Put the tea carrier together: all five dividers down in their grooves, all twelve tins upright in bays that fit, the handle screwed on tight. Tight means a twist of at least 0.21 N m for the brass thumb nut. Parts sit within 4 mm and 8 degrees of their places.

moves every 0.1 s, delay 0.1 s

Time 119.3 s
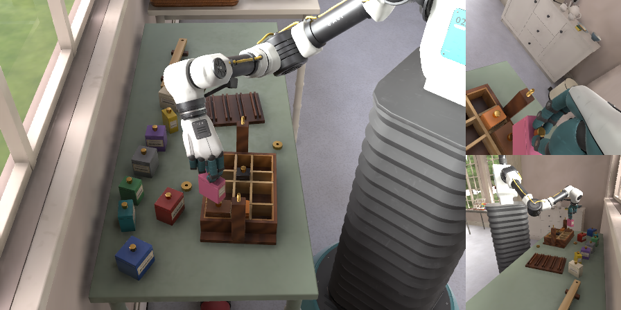C545 R493712451502600496542496409007t515535624i524556626m506557625r490542558l478542552e538683524

R506500534500479500500
R507501535500479500500
R507502535500479500500
R507507535501479499500
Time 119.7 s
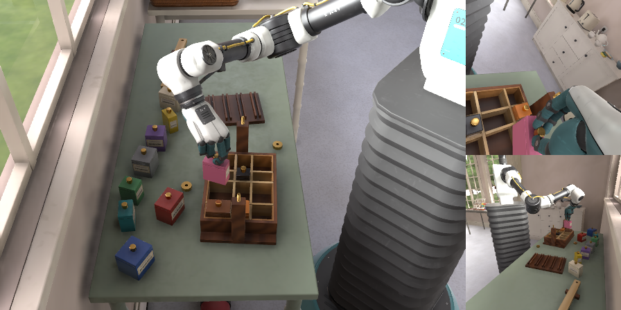C545 R495712463502600496563496423007t515535624i524556626m506557625r490542558l478542552e535676533

R506515534501479499500
R505524527500483500500
R504529516500489500500
R503525506
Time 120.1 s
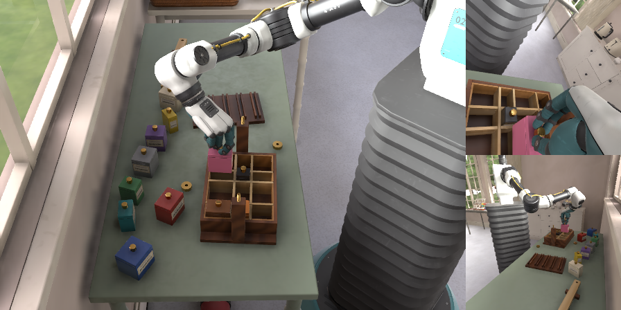C545 R497719477503600497583495444007t515535624i524556626m506557625r490542558l478542552e535673537

R502514501
hold
hold
hold
R501503500
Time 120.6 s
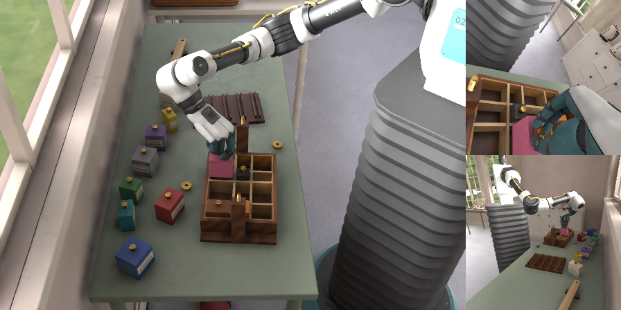C545 R497724478504600497584495446007t515535624i524556626m506557625r490542557l478542552e537676536

R501505501499500501500
R501507501
R501506501
R501507499
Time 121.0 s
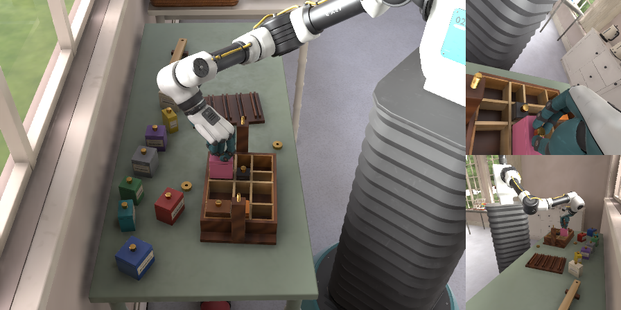C545 R497726479503600497584496446007t515535624i524556626m506557625r490542557l478542552e537677536

R501507499
hold
hold
hold
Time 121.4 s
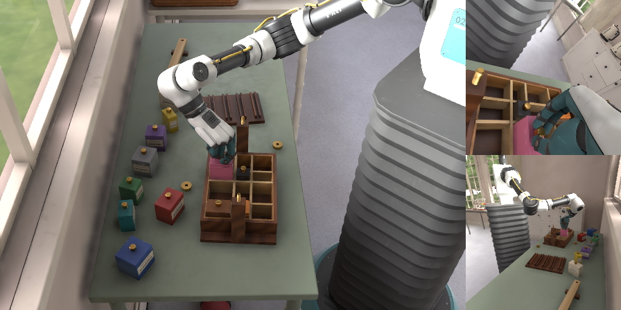C545 R497728478503600496584495446007t515535624i524556626m506557625r490542557l478542552e538678535

R501507500
R501514500
R501519499
R501518499
R501516500
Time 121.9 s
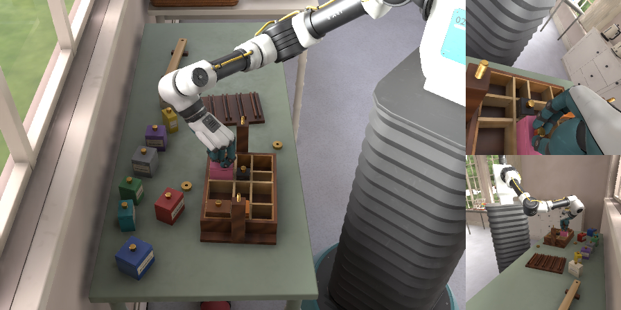C545 R497731479503600496584495446007t515535624i524556626m506557625r490542557l478542552e539680534

R501513500
hold
R501503499
hold
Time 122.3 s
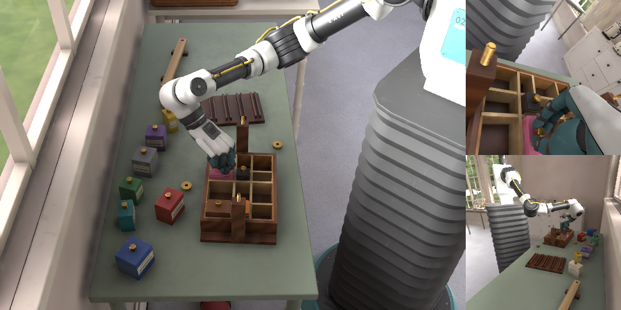C545 R497737479503600496584495446007t515535624i524556626m506557625r490542557l478542552e540682531

hold
Rt500504499i500498499m500499499
Rt500501500i500500501m500499500
Rt500498500i500502500m500502500
Rt500495500i500504500m500504500
Rt500493500i500509500m500507500r500500502l500500501
Rt500493500i500508499m500506500r501498503l501498503
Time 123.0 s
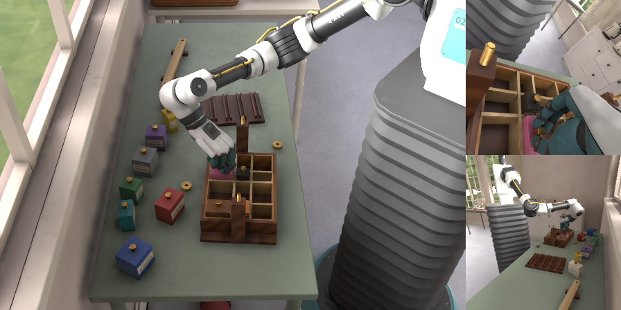C545 R497737478503600496584496446011t515533624i524558626m506559625r490542557l478542552e540682531

Rt500493500i500504499r500499506l500499503
Rt500494500l501498504
Rr500500504l501498503
Rt500497501l501499503
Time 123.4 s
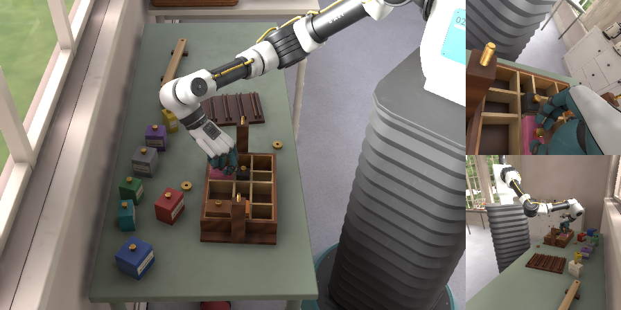C545 R497737479503600496584496446024t515527624i524565625m506565625r490540563l478540555e540682531

Rr500500502
Rt500499501
R500496500l500500501
R499486500l500500501
R493481499500504500500t500502500l500500501
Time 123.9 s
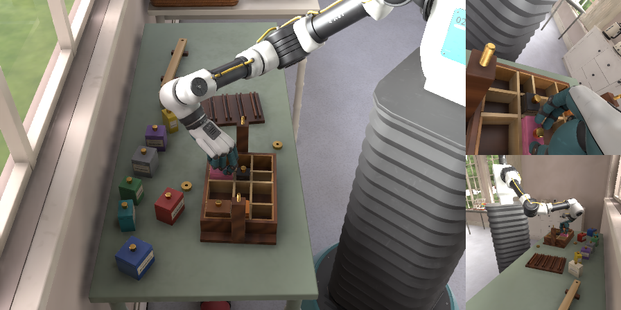C545 R497736479503600497584496446025t515525625i524565625m506565625r490540566l479539559e540682531

R483484497500511500500t500504500
R477491496500517500500
R476497496500519500500
R479500497500520500500
